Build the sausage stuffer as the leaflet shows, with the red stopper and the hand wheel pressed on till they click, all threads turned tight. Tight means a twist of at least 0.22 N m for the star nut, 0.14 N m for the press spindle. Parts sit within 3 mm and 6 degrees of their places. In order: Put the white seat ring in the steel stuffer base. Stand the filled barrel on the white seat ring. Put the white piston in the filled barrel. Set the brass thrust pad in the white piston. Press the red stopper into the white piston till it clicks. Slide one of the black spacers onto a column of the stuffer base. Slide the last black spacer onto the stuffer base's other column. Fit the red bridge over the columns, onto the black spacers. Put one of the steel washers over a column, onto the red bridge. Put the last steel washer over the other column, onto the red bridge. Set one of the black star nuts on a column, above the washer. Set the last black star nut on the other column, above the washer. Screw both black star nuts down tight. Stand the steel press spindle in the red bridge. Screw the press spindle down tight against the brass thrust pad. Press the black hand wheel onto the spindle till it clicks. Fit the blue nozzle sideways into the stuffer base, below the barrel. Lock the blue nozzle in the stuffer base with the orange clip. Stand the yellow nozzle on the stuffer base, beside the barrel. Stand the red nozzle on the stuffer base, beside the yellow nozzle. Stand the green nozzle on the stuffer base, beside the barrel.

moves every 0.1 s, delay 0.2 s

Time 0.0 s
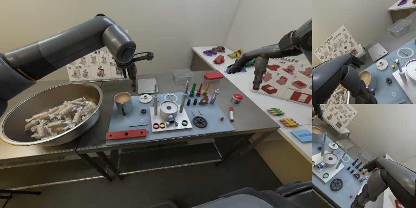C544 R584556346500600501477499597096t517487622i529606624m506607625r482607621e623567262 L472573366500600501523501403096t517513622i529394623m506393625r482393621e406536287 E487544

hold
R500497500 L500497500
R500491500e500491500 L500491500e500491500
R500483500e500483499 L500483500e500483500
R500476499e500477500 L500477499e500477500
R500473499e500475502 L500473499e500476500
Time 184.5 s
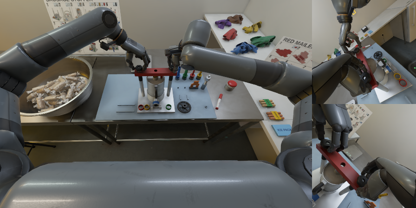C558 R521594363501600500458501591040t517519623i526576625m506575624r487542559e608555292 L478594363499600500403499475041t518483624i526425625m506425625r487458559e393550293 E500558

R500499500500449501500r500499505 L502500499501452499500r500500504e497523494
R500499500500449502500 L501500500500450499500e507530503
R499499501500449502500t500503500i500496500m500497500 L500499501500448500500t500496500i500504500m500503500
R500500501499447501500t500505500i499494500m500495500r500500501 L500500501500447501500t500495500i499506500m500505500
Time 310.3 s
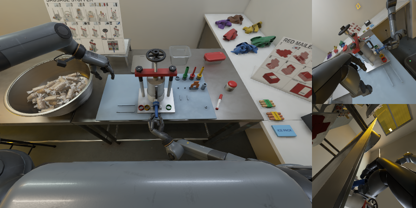C558 R500651320501472596401488498015t517530623i525562624m506562624r487541566e590612248 L435604357500600501402500481029t517484624i526423625m506456575r487460567e380540274 E500558

Rt500499500i500501500m500495500
Rt500504499i500498499m500499499
R500500500t501513496i500494498m500496497r500500498
Rr500500497
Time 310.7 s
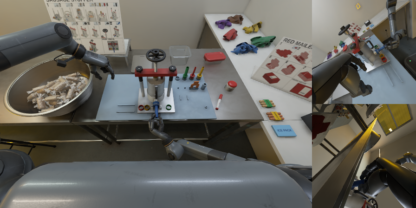C558 R500651320501472596401488498012t517530624i525560625m506559625r487541566e590612248 L435604357500600501402500481029t517484624i526423625m506456575r487460567e380540274 E500558

R499499500498501500500t501512496m500495497
R498498500497503500500t502513497i499493498m500494498r500500497
R498498500t502513496r500500497
R499499500499501500500i499492497
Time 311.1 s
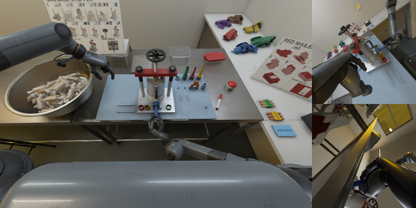C558 R500651320502474597401488499009t517533623i525559624m506559624r487541564e590613247 L435604357500600501402500481029t517484624i526423625m506456575r487460567e380540273 E500558

Rt501514496m500493497r500500497
hold
Rr500501497
hold
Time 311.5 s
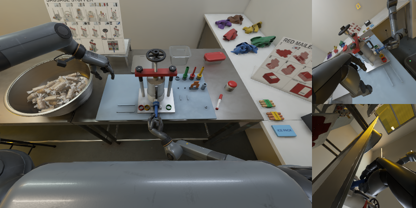C558 R499651320504475597401488501009t517533623i525559624m506559624r487541560e590613246 L435604357500600501402500481029t517484624i526423625m506456575r487460567e380540274 E500558

hold
Rt502515495r500501499
hold
R500500499i499492497m500493496r500501499
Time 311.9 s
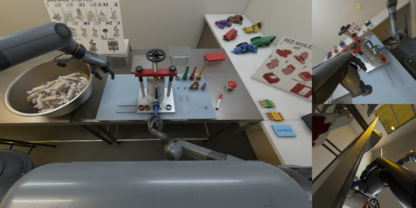C558 R499651320504475597401488501009t517533623i525559624m506559624r487542557e590613246 L435604357500600501402500481029t517484624i526423625m506456575r487460567e380540274 E500558

Rt502516495m500492496
Ri499491497
Rt502517494
hold
Rt501509497i500495498m500496498
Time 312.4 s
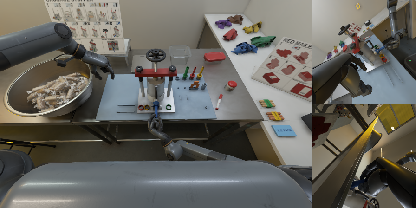C558 R499651320504475597401488501009t517533623i525559624m506558624r486543557e590613246 L435604357500600501402500481029t517484624i526423625m506456575r487460567e380540274 E500558

R500500499t500499500i500499500m500499500
Rt500499500i500501500m500501500
Rt500499500i500502500m500502500
Rt500499500i500503500m500502500
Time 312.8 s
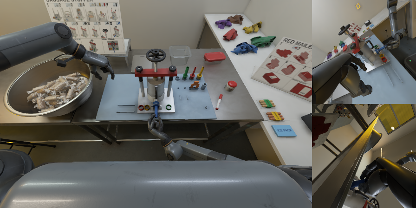C558 R499651320504475597401488501011t517531623i525559625m506559624r486543557e590613246 L435604357500600501402500481029t517484624i526423625m506456575r487460567e380540274 E500558

R500500499t500498500i500503500m500503500
Rt500492500i501509500m500509500r500499504
Rt500492500i501509500m500510500r500499505
R500500494r500499505
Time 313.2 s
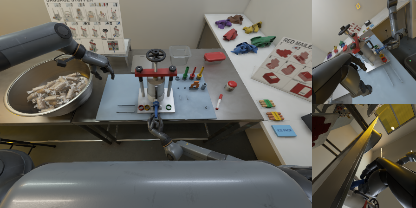C558 R499651320504475597401488501016t516530623i525563625m506562624r486543557e590613246 L435604357500600501402500481029t517484624i526423625m506456575r487460567e380540274 E500558

R500500483r500499505
R505496475497501500500t500501500i500499500m500499500r500499505
R513491471492504500500r500499504e517491469
R523484475488506501500e524484463
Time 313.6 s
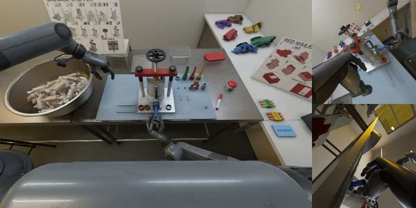C558 R499651315504476597401488501032t516523623i526571625m506571624r487541563e592612242 L435604357500600501402500481029t517484624i526423625m506456575r487460567e380540273 E500558

R534478483485507502500
R541474493484508503500
R544474501483509503500
R544475507483509503500
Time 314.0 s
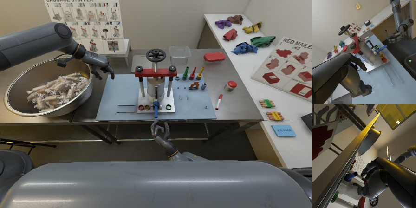C558 R511644307513495599402487512029t517524623i526569625m506570624r487540566e604603228 L435604357500600501402500481029t517484624i526423625m506456575r487460567e380540274 E500558

R542475512484508504500
R541476518485508504500 L504496498
R539479524484508505500 L512491494
R536482531484509506500 L524484490
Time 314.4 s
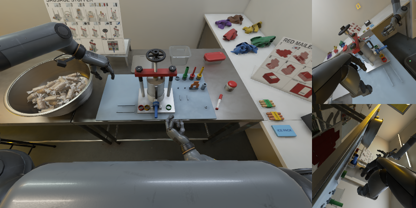C558 R530634310524521595405488527029t517524623i526569625m506570624r487540566e615588221 L435604357500600501402500481029t517484624i526423625m506456575r487460567e380540274 E500558

R532486537485509506500 L535478486
R527491542485509506500 L542475484
R521495547484509506500e508498538 L544475484501500500500
R514497538488507505500e507496537 L535482488
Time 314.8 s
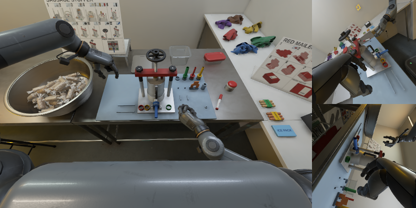C558 R545628324532545583410488541029t517524623i526569625m506569624r487540566e619582225 L447596352500600501402500481029t517484624i526423625m506456575r487460567e380537273 E500558

R507499520494503502500 L517492494
hold
R499500499500501500500
hold
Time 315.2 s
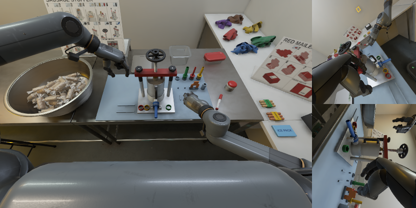C558 R550627336535558574413490549029t517524623i526569625m506569624r487540566e621580234 L458590347499600502402500481029t517484624i526423625m506456575r487460567e380536274 E500558

R500500500 L500500500
R504500513497502502500 L512496498502500500500
R508501533491505505500 L531487493506500500500
R511501547486507508500 L546482489508500500500
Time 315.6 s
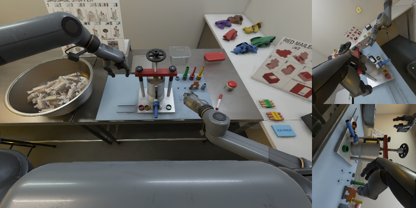C558 R550627336535558573414489550029t517524623i526569625m506569624r487540566e621581235 L458590348500600502402500481029t517484624i526423625m506456575r487460567e381536274 E500558

R512501552485508509500 L551482489508500500500e509495515
R511501552485508509500 L553485492508500500500e513495521
R511500551485508509500 L553488495508500500500
R512499551486508510500 L554493497509500499500
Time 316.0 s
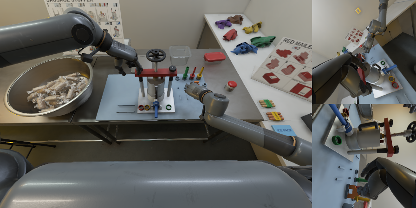C558 R555629355535575557421491561029t517524623i526569625m506570624r487540566e620578256 L477583344499599513402502481029t517484624i526423625m506456575r487460567e385534281 E500558

R514498550486508511500 L554497500509500499500
R518496549486508512500 L553501504509500499500
R521493548487508512500 L553504508508500499500
R525490545487508512500 L552509511508500500500
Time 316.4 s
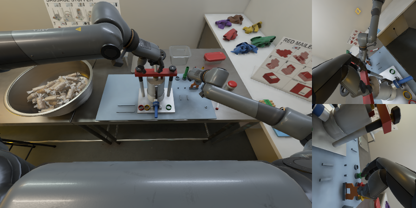C558 R560629377528589535430494571029t517524623i526569625m506570624r487540566e616573274 L501580343500597526402505481029t517484624i526423625m506456575r487460567e397537295 E500558

R527487543487508512500 L551513515509500500500e541515529
R530484540488508512500 L549518518509500499500e542517525
R531483536489508512500 L546521520509500499500
R529484529491507511500 L543525522509500500500
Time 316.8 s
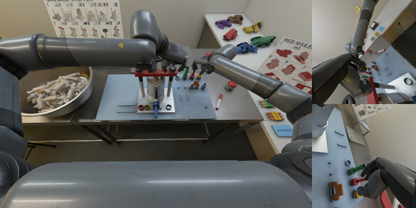C558 R571625396515598514439498579029t517524623i526569625m506570624r487540566e607567288 L523584349500593537402507482029t517484624i526423625m506456575r487460567e414543308 E500558

R522488520493505509500 L540528524509500500500
R515492512496504505500 L538530525509500499500
L536531526509500499500
L534533526509500500500e539524501
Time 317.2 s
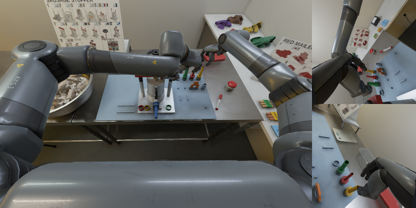C558 R581620406501600501447500585029t517524623i526569625m506570624r487540566e598564298 L542595359500588548402509483029t517484624i526423625m506456575r487460567e432553313 E500558

L532536527509500500500e540525498
R501500499500500500500 L530538527510500500500e540528494
L528540527509499500500e542530489
R500500500 L525543525509499499500e541532484
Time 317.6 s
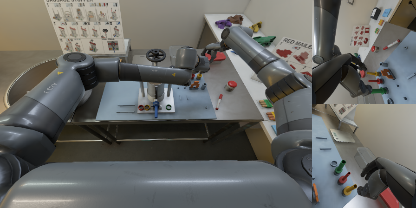C558 R582619407501600500448500585029t517524623i526569625m506570624r487540566e598564299 L557608370500581558402511484029t517484624i526423625m506456575r487460567e450562313 E500558

L520544522509500499500
L513541516508500500500e534526480
L506534510506500500500e525518483
L501523505e514511489
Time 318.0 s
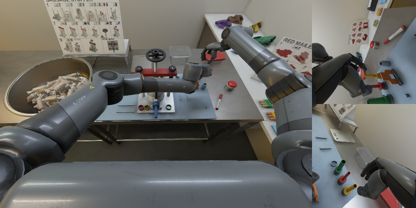C558 R582619407501600500448500585029t517524623i526569625m506570624r487540566e598564299 L567625380500574568402513485029t517484624i526423625m506456575r487460567e467574305 E500558

L498511503
hold
hold
hold
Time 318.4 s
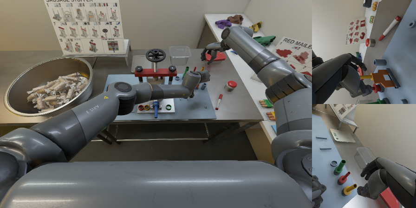C558 R582619407501600500448500585029t517524623i526569625m506570624r487540566e598564299 L569633382500571571402514486029t517484624i526423625m506456575r487460567e471577302 E500558

hold
L499508500501500500500
L498516500t500496500i500503500e507506495
L499518500t500494500i500505500e510503494
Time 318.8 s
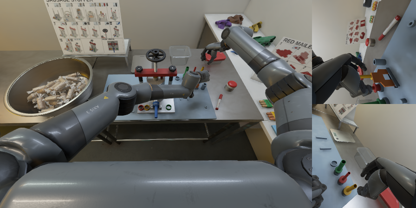C558 R582619407501600500448500585029t517524623i526569625m506570624r487540566e598564299 L568634382500570571402514486029t517484624i526423625m506456575r487460567e471578302 E500558

L499515501500499501500i500506500e511503493
L500510500t500495500i500506500e508503494
Lt500496500i500506500
L499500500t500496500i500506500
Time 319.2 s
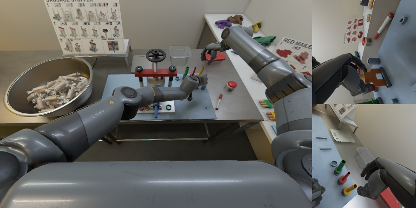C558 R582619407501600500448500585029t517524623i526569625m506570624r487540566e598564299 L568641382499570571402513485020t517478624i526429625m506456575r487460567e475579299 E500558

Lt500496500i500503500
Lt500494499i499507498m500500499r500500499
Lt501487497i499513496m500500497r500500497
Lt502482495i499518494
